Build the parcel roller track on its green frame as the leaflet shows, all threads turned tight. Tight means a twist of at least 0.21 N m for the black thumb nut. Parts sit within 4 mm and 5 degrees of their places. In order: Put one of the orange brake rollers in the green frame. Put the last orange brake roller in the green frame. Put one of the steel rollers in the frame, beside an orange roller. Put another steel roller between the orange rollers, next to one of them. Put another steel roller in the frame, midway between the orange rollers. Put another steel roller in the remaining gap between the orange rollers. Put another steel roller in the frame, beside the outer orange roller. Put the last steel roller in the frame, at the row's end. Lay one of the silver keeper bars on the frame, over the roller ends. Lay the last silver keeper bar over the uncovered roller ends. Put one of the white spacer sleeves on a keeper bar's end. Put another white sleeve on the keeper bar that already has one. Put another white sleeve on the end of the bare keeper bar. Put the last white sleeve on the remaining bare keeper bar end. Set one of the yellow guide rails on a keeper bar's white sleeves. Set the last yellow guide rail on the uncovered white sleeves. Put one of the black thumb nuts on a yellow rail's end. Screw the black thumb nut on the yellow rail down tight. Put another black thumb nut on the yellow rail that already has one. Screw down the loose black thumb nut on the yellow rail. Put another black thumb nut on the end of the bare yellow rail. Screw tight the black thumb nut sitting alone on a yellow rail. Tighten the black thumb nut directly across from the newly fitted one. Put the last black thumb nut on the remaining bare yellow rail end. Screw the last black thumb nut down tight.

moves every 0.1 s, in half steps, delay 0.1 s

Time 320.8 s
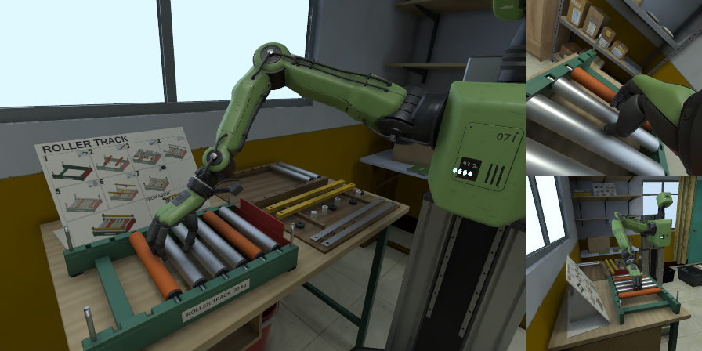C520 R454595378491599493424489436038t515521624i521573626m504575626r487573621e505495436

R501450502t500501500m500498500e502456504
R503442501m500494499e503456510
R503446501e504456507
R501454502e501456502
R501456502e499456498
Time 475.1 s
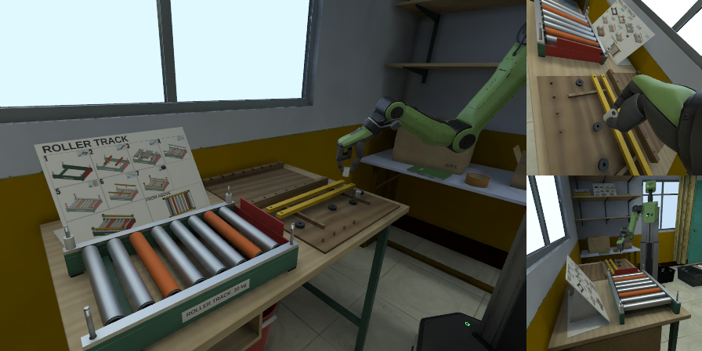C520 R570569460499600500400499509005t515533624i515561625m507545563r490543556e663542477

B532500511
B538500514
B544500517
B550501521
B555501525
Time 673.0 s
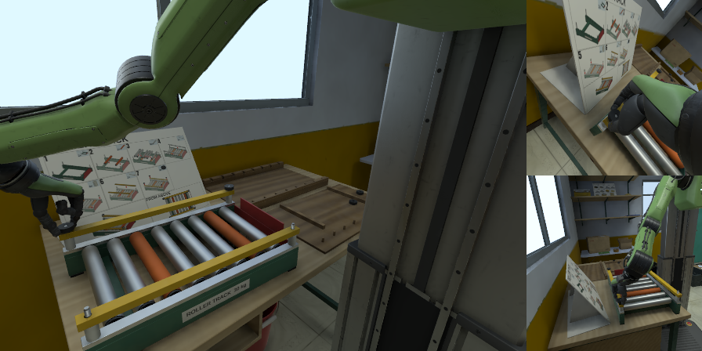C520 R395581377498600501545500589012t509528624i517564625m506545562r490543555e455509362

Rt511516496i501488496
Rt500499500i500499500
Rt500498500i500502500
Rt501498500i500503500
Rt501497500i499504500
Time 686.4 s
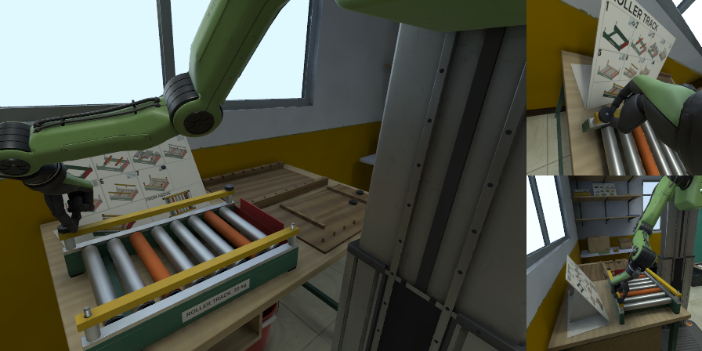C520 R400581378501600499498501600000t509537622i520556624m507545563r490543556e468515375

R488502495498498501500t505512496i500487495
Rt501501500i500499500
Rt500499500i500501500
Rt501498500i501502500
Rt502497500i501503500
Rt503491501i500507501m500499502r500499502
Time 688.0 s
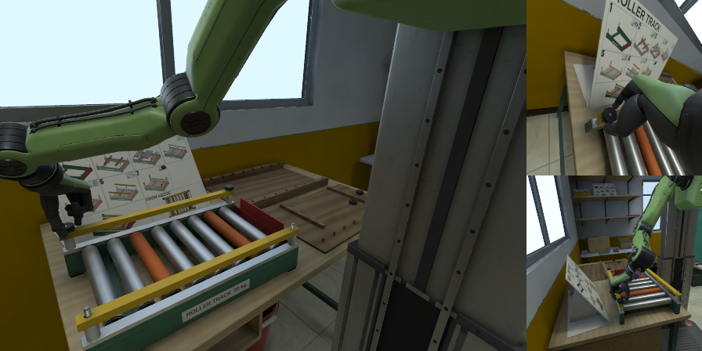C520 R398582378501600498497502600020t515522624i515571625m507544573r490540566e468515374

R489478497501500502500
R486466496t500496500i500504500
R491462496503500501500
R499470498503500501500
R502484499
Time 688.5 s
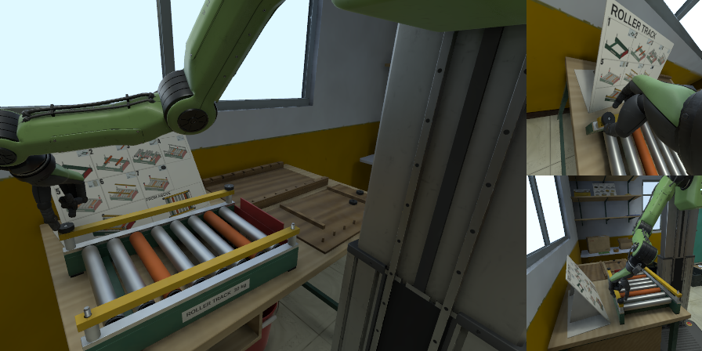C520 R396575377500600499497501600024t515520624i515574625m506544574r490540566e467514375

hold
hold
hold
B499500499
B494500498
B487500496
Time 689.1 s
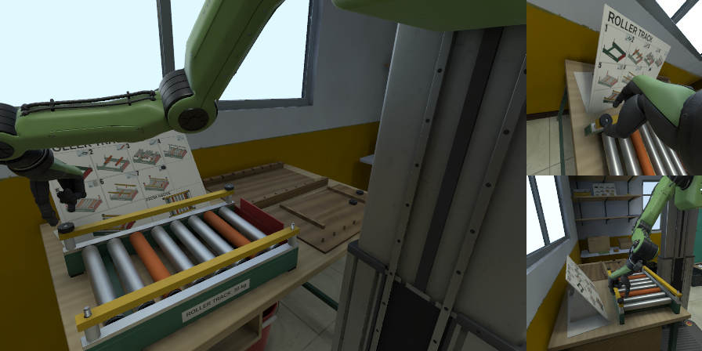C520 R396573377500600500497500600026t515519624i515575625m506544574r490540566e467513376

B479500494
B472500491
B465500489
B459501487
B453501485
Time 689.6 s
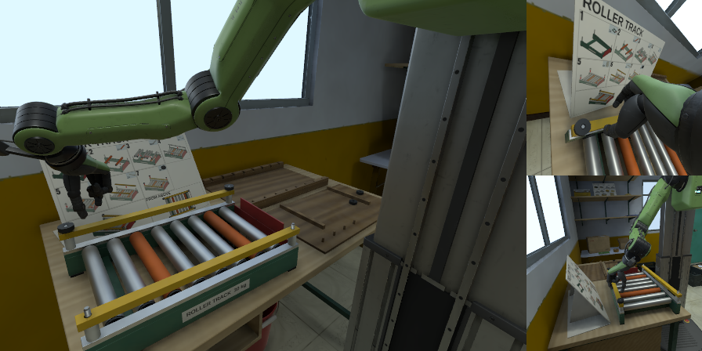C520 R408573387500600500500500600026t515519624i515575625m506544574r490540566e479513385

B447501485
B443501484
B438501482
B435501481
B432501480
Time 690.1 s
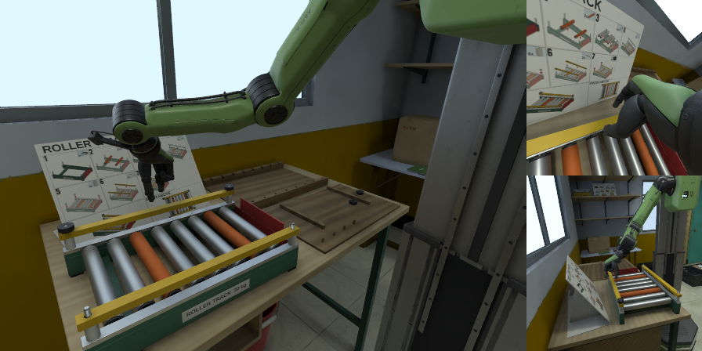C520 R438573412500600500506500600026t515519624i515575625m506544574r490540566e508513405

B430501478
R503498501 B429502478
B428502478
B428501480
B429501480
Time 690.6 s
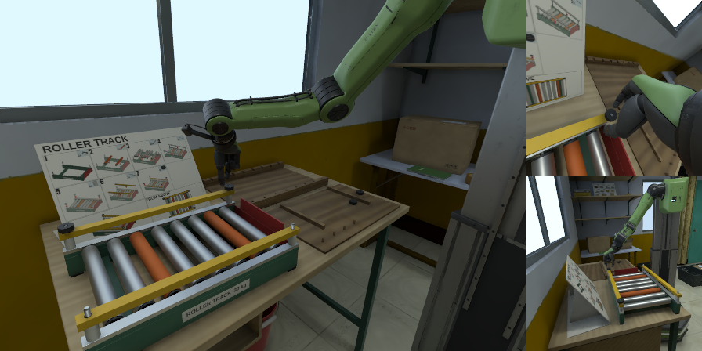C520 R478573441500600500514500599026t515519624i515575625m506544574r490540566e547513428

B431502479
B434502479
B437501483
B441501484
B446501484
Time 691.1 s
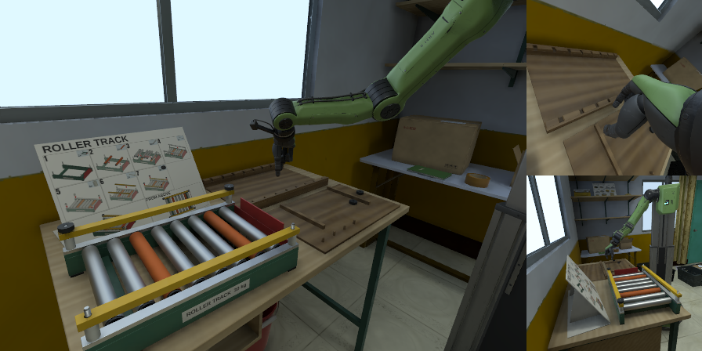C520 R519573465500600500522500598026t515519624i515575625m506544574r490540566e587513447

B451501485
R497500499 B457501488
B463501489
B469500492
B476500494
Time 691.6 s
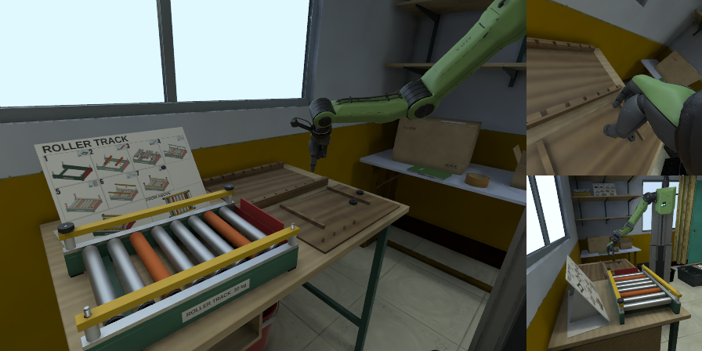C520 R549573481500600500527500596026t515519624i515575625m506544574r490540566e616513458

B484500495
B491500496
hold
hold
hold
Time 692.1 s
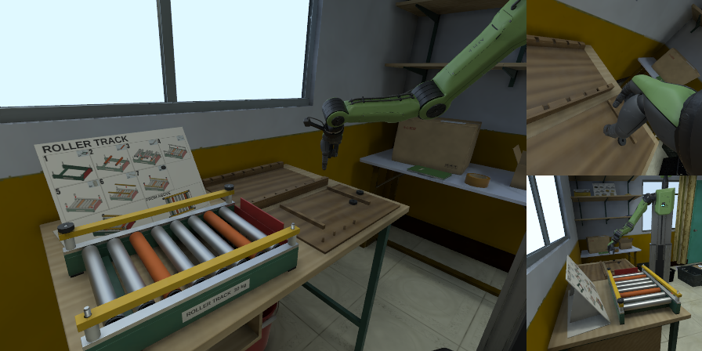C520 R558573484500600500528500596026t515519624i515575625m506544574r490540566e624513461

hold
hold
R505510504500490500500
R507520510500480500500
R512528514500472500500
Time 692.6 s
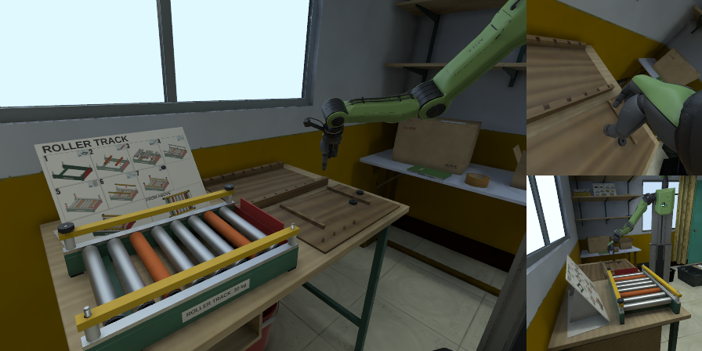C520 R558574485500600500526500597026t515519624i515575625m506544574r490540566e625513462

R512530514501468502500
R516532512501466502500
R516530509500466500500
R515528508500466500500
R514526506500466500500
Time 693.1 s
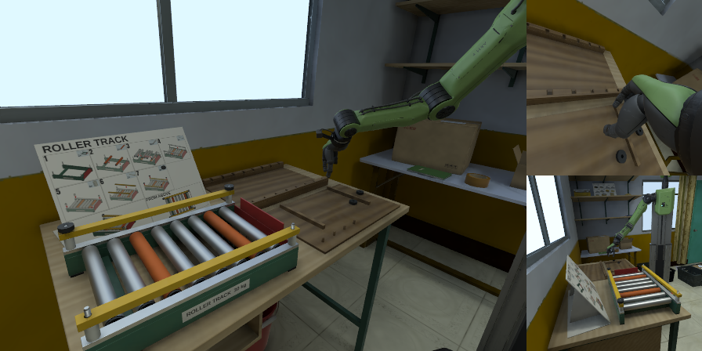C520 R562582488500600501497499600026t515519624i515575625m506544574r490540566e635514466

R517526502500466500500
R519524501500466500500
R521522500500464500500
R523522497500464500500
R525520496500466500500
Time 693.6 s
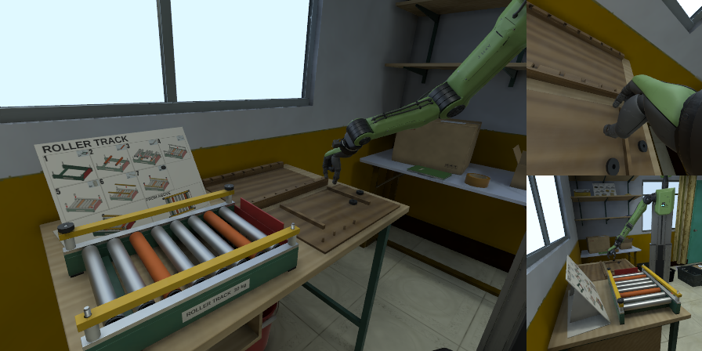C520 R566589489500600501464499593026t515519624i515575625m506544574r490540566e645513471

R524518494500466500500
R525518491499466498500
R528516489499466498500
R530514489500466500500
R532514488500466500500
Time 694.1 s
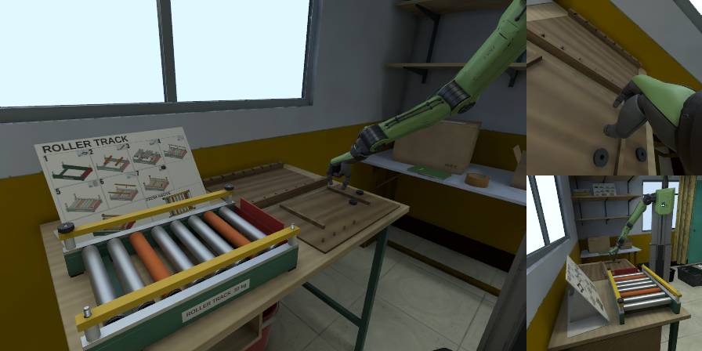C520 R573594488500600501436499577026t515519624i515575625m506544574r490540566e655510475

R533512485500466500500
R532510483500466500500
R533510480500468500500
R534508479498468501500
R534506482498472501500
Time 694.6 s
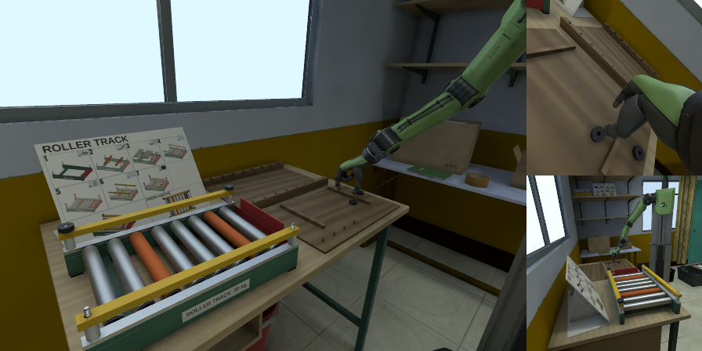C520 R582597484501600501415500553026t515519624i515575625m506544574r490540566e663506479

R526504486498478501500
R515502490
R504502495500496500500
hold
R502500499
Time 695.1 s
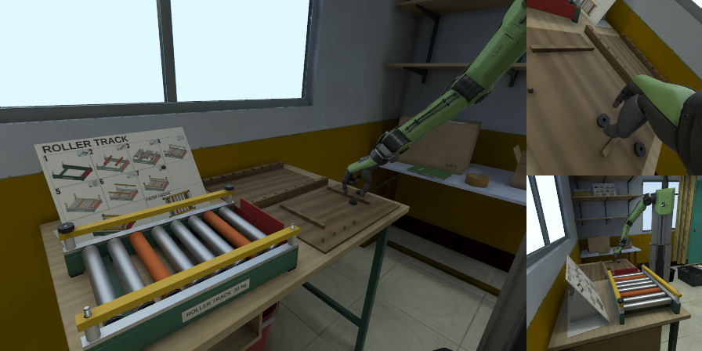C520 R587598481500600500407500538026t515519624i515575625m506544574r490540566e667504481

R503500501
R503510501
R502524499
R501532497
R499530498500498500500
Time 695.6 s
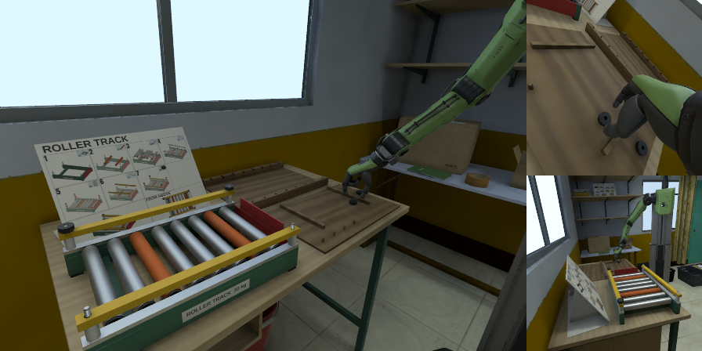C520 R588601481500600500407500538026t515519624i515575625m506544574r490540566e667506479

R500526500
R500518500
R500510500
hold
hold
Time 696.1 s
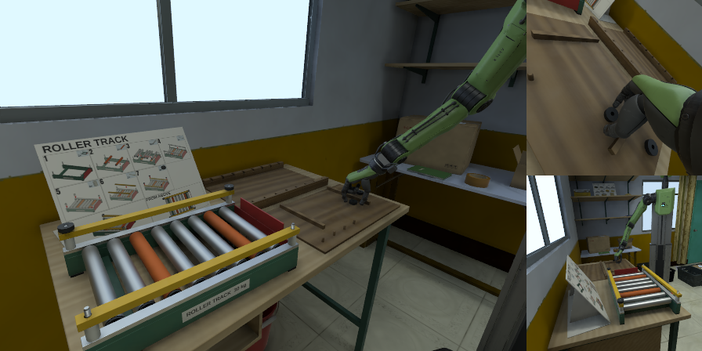C520 R588607481500600500407500537026t515519624i515575625m506544574r490540566e666510475

hold
Rt500506500i500496500
hold
Rt500506500i500496500
Rt500504500i499496500
Rt500504500i499496500
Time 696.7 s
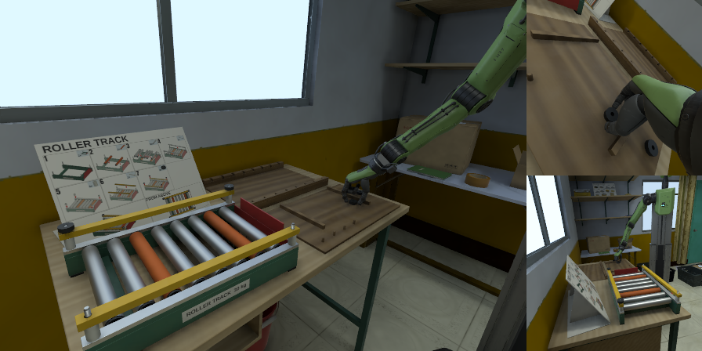C520 R588607481500600500407500537018t515525624i516571625m506544574r490540566e666510475

Rt500504500i500496500
Rt500504500i500495500
Rt500502499i500497499
Rt501506498i501493498m500500498r500501499
Rt501510497i502490497m501500497r500500497
Ri501491498m501500497r500500497
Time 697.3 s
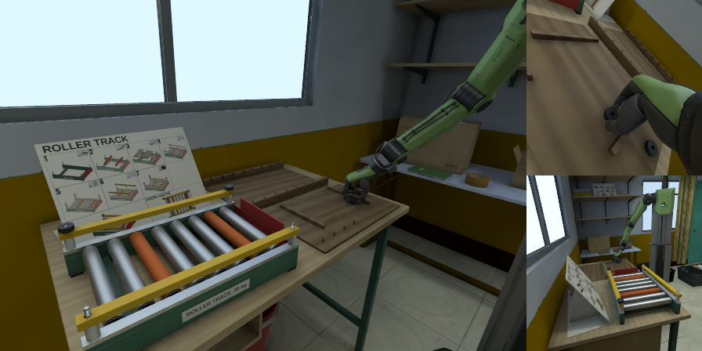C520 R588607481500600500407500537013t515528624i515568625m506544573r490540565e666510475

Ri501491498m500500497r500500497
Rt500507499i500493499m500500497r500500497
Rt500505499i500495499m500500497r500500497
Rm500500497r500500497
R500490500i501495499m500500497r500501498
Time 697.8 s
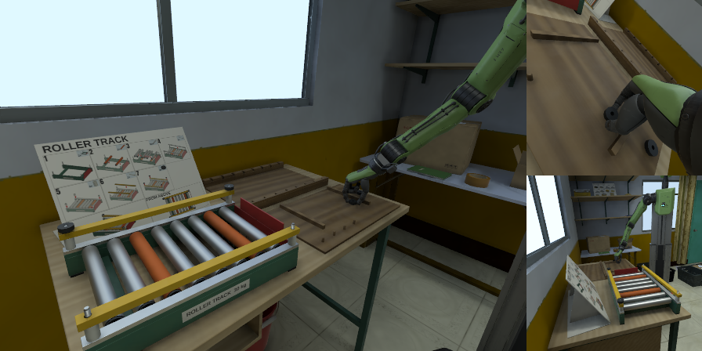C520 R588607481500600500407500537013t515528624i515568625m507544568r490540560e666510475

R500474500
R497454504500502500500
R494436510501504502500
R489422513501504502500
R485414510502504504500i501494499m500501499r500501500
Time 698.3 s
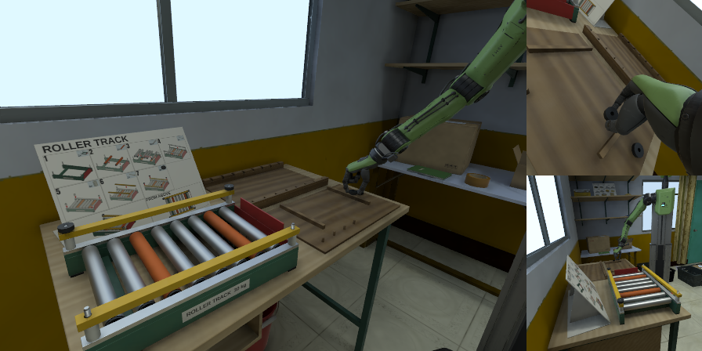C520 R586595482499600501408499539013t515528624i515568625m507544566r490541558e667503482

R484414500501504502500t501508498i501493498r500501499
R487414484501504502500t501509498i501491498m500501498
R493424474t501510497i501490497r500501498
R499440469t501512497i501489497
R503462476t501513497i502487497m500500499
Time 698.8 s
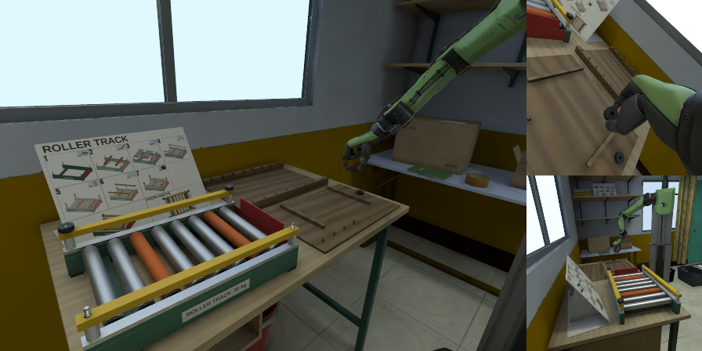C520 R583573480498600502409497542012t515529624i515567625m507545564r490543557e659482497

R503484489t501511497i502490498
Rt501509498i502491498
Rt500504499i500495499
Ri500495499m500500501r500500501
B502500502
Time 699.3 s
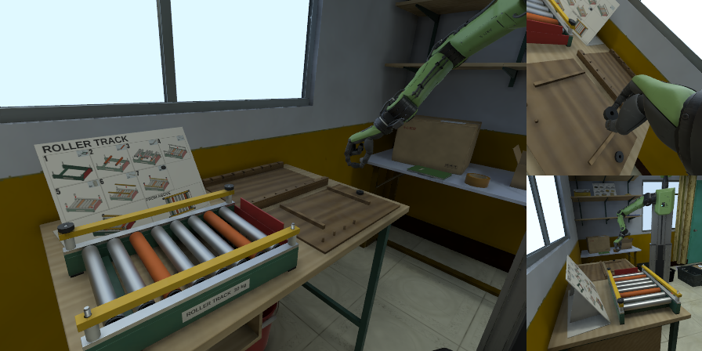C520 R583569477498600501409498542013t515528624i515567625m507545563r490543556e656476499

Rm500500502 B507500506
B515500512
B524500518
R495502498499500498500 B532501523
R494502497 B539501529
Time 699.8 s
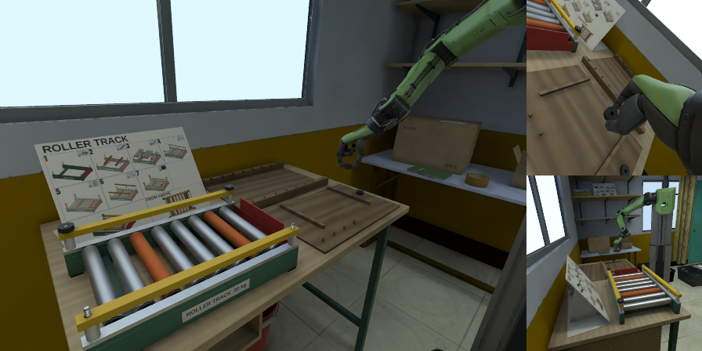C520 R573569471498600501408497538013t515528624i515568625m507545565r490543557e646476497

B546501533
R498498496500500500500 B552502537
B558502542
B562503544
B565503547
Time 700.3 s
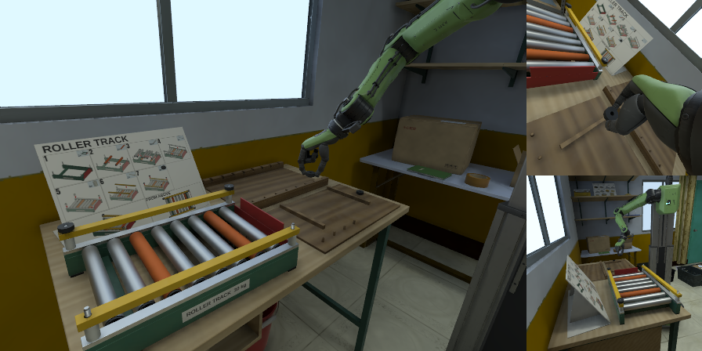C520 R535569445498600500403498525013t515528624i515568625m507545565r490543557e607476482

B568503548
B570503549
B570503550
B570503550
B569503550
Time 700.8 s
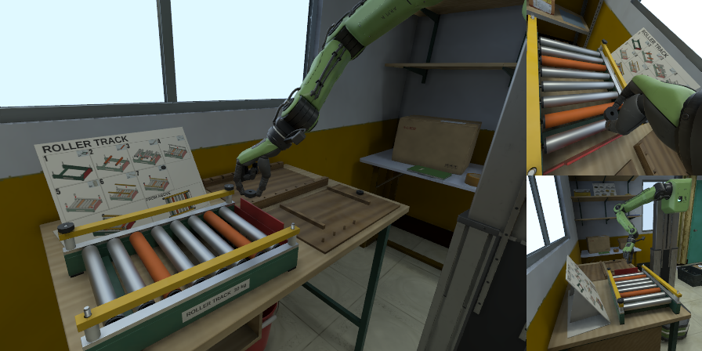C520 R491569402498600500400498506013t515528624i515568625m507545565r490543557e555476453

B566503548
B563503545
B559503542
B554502538
B549502533
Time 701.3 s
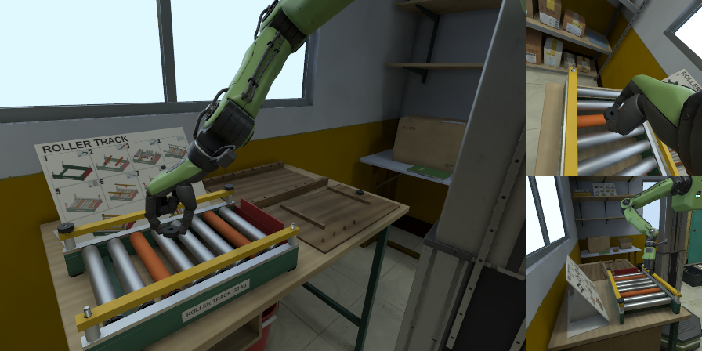C520 R458569356498600500401498488013t515528624i515568625m507545565r490543557e511476416

B542502529
B535501525
B527501518
R503498505 B519501513
B510501507
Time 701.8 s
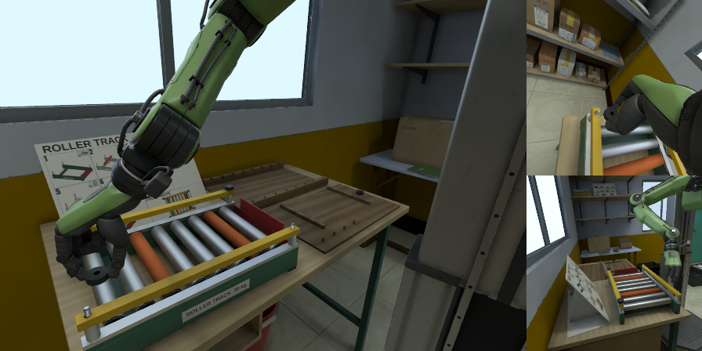C520 R443569327498600500402498479013t515528624i515568625m507545565r490543557e489476390

hold
hold
hold
hold
hold
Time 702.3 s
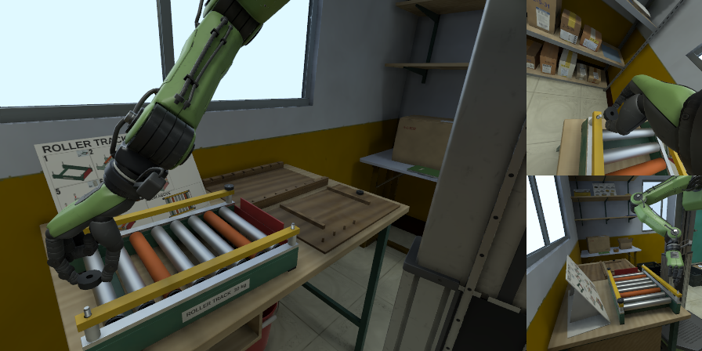C520 R442569326498600499402498478013t515528624i515568625m507545565r490543557e486475387

R495500491501500502500 B500500500
R494500485500500504500
R495502487
R497502490499500503500
hold
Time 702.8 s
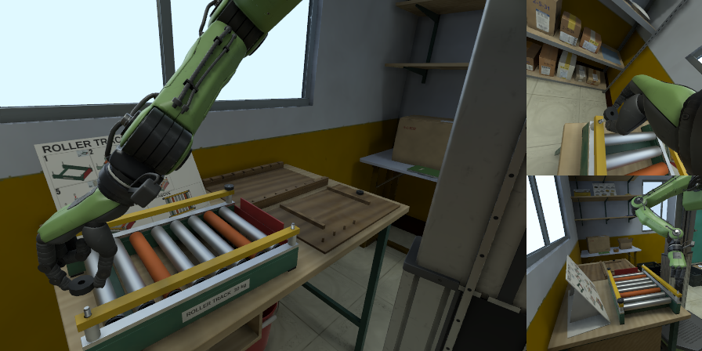C520 R441570324496600499402496478013t515528624i515568625m507545565r490543557e489480387

R498500496
hold
R500500500
hold
hold
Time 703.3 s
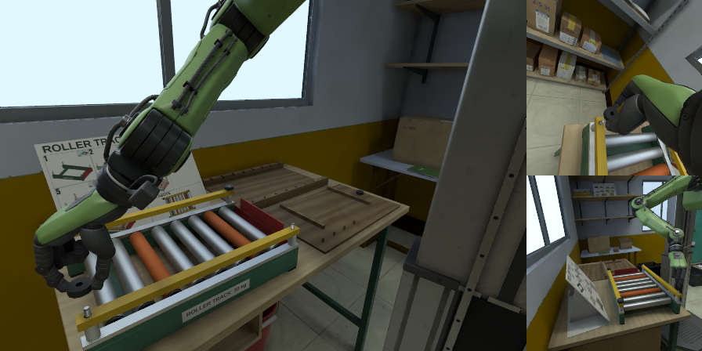C520 R441570323495600499403495478013t515528624i515568625m507545565r490543557e489481387

R498510501
R499520503
R500524504
R499524503
R499524503500500500500
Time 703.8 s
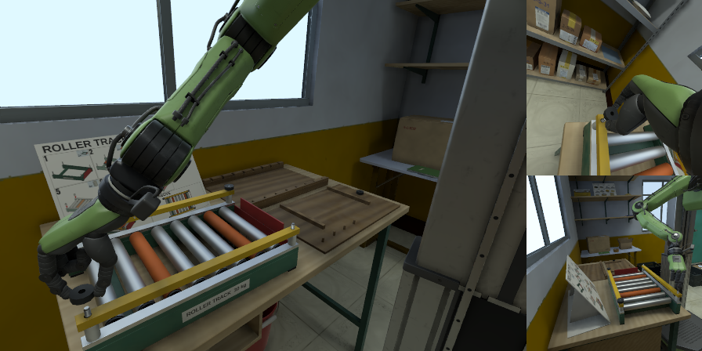C520 R441574324496600499402496478013t515528624i515568625m507545565r490543557e493485386

R500520500
R501516497
R501512497
R500508500500500500500
hold
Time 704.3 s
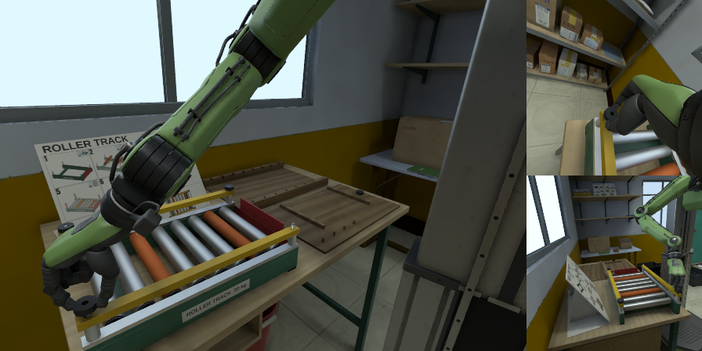C520 R441579324496600499402496478013t515528624i515567625m507545565r490543557e497492385

hold
hold
R500504500
R500508500
hold
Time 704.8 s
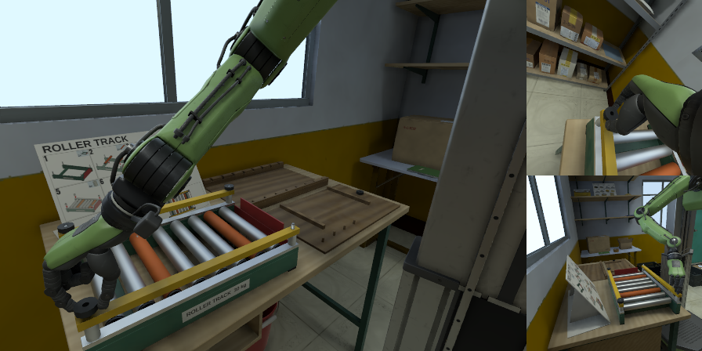C520 R441580324496600499402496478013t515528624i515567625m507545565r490543557e498493385

Rt501508499i501493499
Rt501509498i501491498m500500499
Rt501510498i502490498r500500499
R500500500t501512497i502489497m500500499
Rm500500499
Rt501511497
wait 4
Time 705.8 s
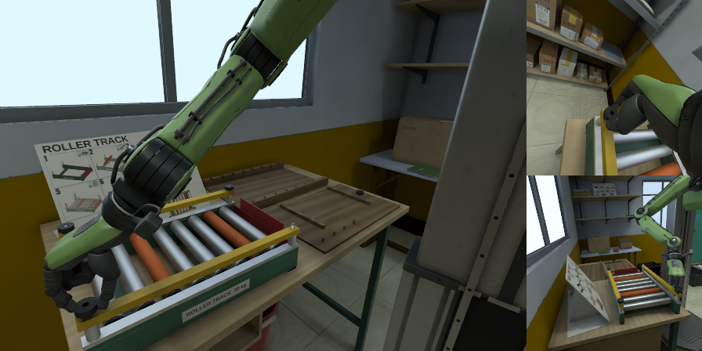C520 R441580324496600499402496478012t515529624i515567625m507545563r490543556e498493385

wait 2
Rt501505499i501495499
Rt500499500i500501500
Rt500498500i500502500
Rt500497500i500503500
R500500500t500497500i500503500
Rt500494500i500505500m500499503r500499503
Ri500503500m500499507r500499505
Rt500496500m500498507r500499505
Rm500500506r500499505
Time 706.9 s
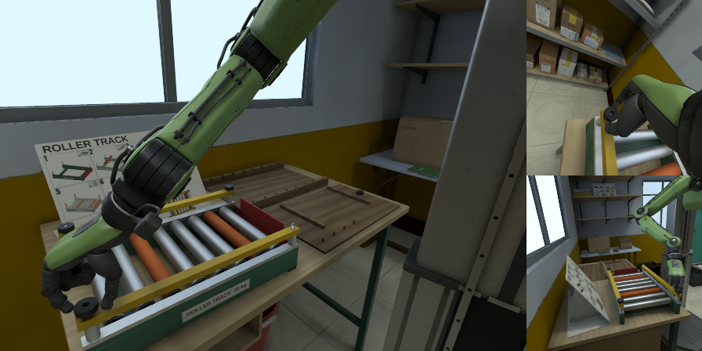C520 R441580324496600499402496478022t515522624i515573625m507544567r490542559e498493385

Rm499500504r500499505
hold
Rm500500502
hold
hold
R507498510499500498500
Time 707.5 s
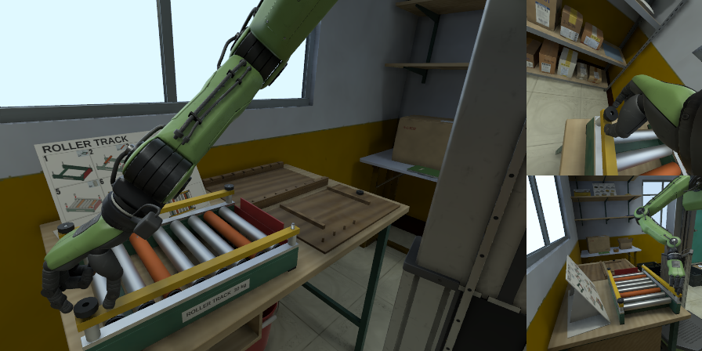C520 R441580324496600499402496478023t515520624i515574625m506543574r490541566e498493385

R515496519501500497500
R519496519502500495500
R522498516
R524500510500500496500
R525498505500500496500
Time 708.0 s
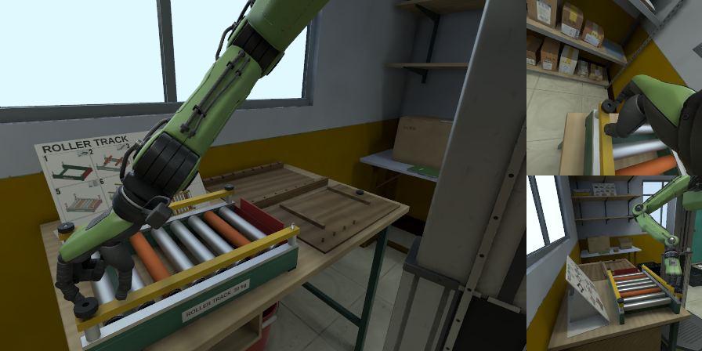C520 R444579328499600500402499478025t515520624i515577625m506543574r490541566e497488387

R524498499501498497500i500496500
R523498492501498497500i501494500
R523498483i502493500
R518498474i502491500
R512498467498498501500i502492499
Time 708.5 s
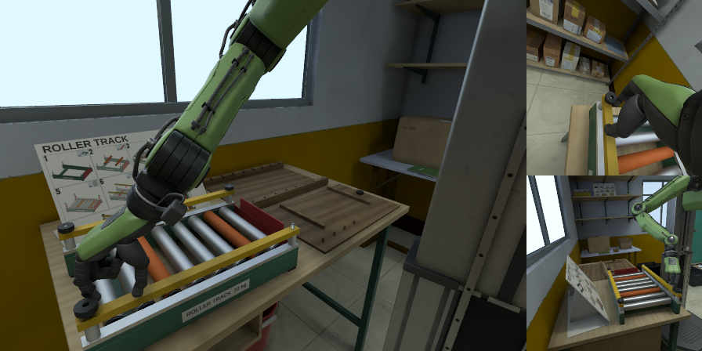C520 R450579329502600501402502479025t515520624i513577625m506543574r490541566e498487389

R503500467i502499500
R493502474499498503500i501504501
R485504481i500506501
R481504490499500503500i500509501
R478504496499500503500i499511502
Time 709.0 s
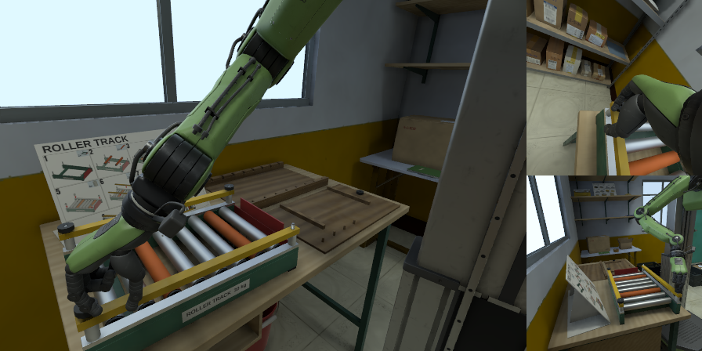C520 R450579322500600500402500478019t515520624i517564624m507543574r490541566e501493386

R474504502500500504500i498514502
R472504511i498516502
R475504522i497515501
R483502527i497509500
R493500524i498501500
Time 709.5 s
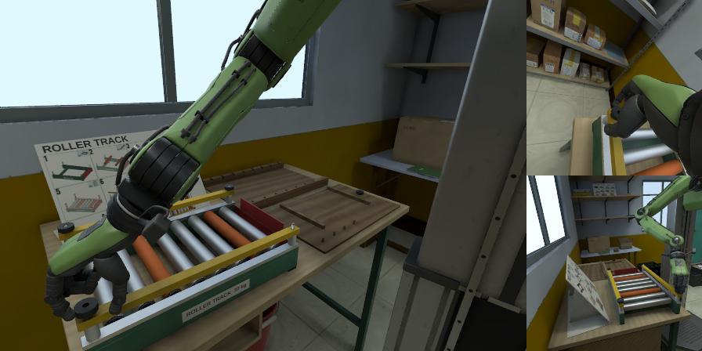C520 R444579322498600499403498478026t515520624i516579626m506543574r490541566e499493385

R501498520i500495500
R508498516501500497500i501493500
R512500514501500497500
R517500511501500497500
R523500508501500497500i500495499
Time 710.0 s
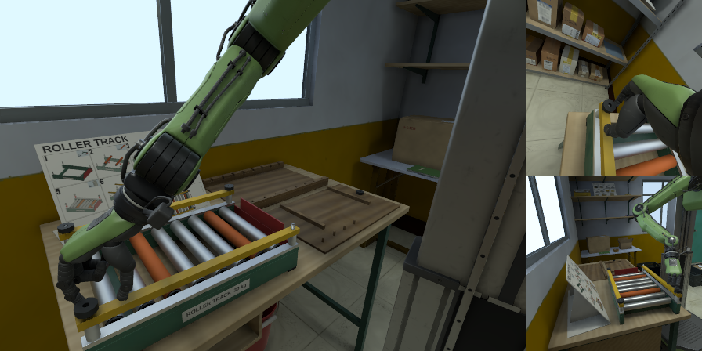C520 R445579328499600500402499478026t515520624i515578626m506543574r490541566e497488387

R525498500501500497500i501493499
R526498493501500497500
R523498483i502493499
R518498474i502493500
R510498468
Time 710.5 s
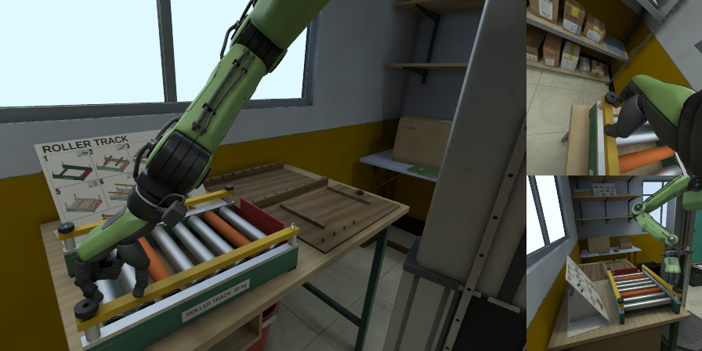C520 R450579329502600501402502479023t515520624i514573625m506543574r490541566e498487388

R500502470498498501500i501501501
R491504475499498503500i501504501
R486504482i500507501
R482502487499500503500i500510501
R477502494499500503500i499513502
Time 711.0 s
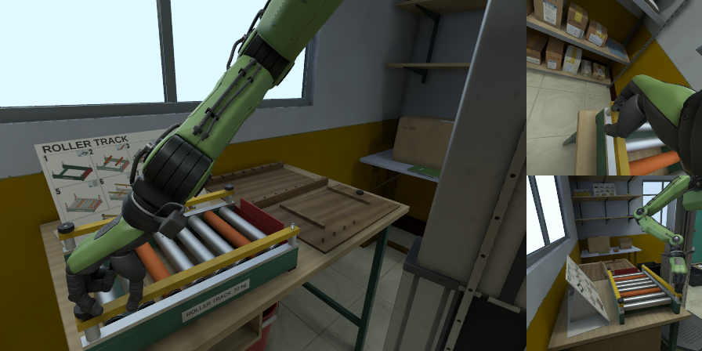C520 R450579322500600500402500478018t515520624i517564624m506543574r490541566e501493386

R474502502499500503500i498515502
R473504512501500502500i498516502
R477504521i498514501
R482502526i497508500
R492500523i498500500
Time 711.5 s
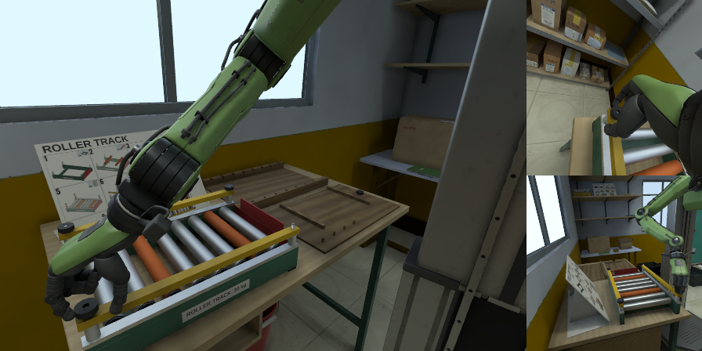C520 R444579322498600499403498477026t515520624i516580626m506543574r490541566e499493385

R500498518i499494499
R508498516501500497500i501492499
R512500514501500497500i501495500
R518500513503500496500i501496500
R523500508500500496500
